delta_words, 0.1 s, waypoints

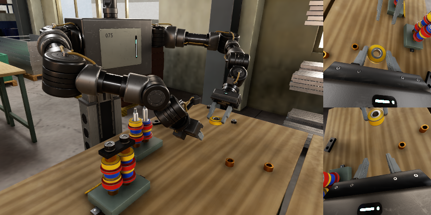R 123 389 714, 45 67 59, 79 1 -61, 50. L 227 371 816, -47 67 -57, -77 0 64, 51. Base. Camera 518, 1 37 93, 100 -2 0

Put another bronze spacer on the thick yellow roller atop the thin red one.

R right 62 down 21 cw 7 L left 57 up 22 away 3 cw 5 close 10
